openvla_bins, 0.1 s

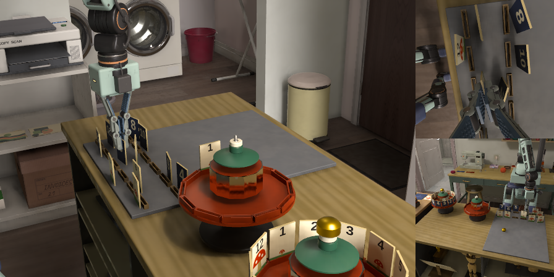R -200 3 1289, 2 92 40, 83 -24 51, 2. Base. Camera 582, -3 -91 -40

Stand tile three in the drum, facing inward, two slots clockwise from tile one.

128 121 125 128 128 128 0 128 128 128
